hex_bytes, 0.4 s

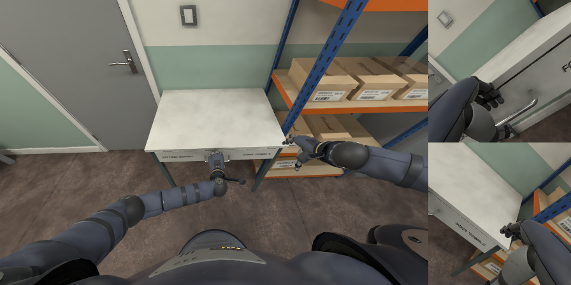R 312 488 318, -2 99 11, -12 -11 99, 96, tips 15 -12 123, 21 106 124, 4 106 125, -12 107 122, -28 101 104. L 26 673 395, -2 87 49, 3 49 -87, 37, tips 15 -21 125, 21 -73 125, 4 -73 126, -12 -73 122, -28 -76 110. Base. Head -5 52. Camera 1430, 0 79 62, 100 0 0

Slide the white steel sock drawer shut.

80080080080080080000080080080080080080080080080080080080080080080073D89366D78B80280300080B94A7EC8016BA7F77FF6B67F77FF6A58057FE7007AA800800800800800
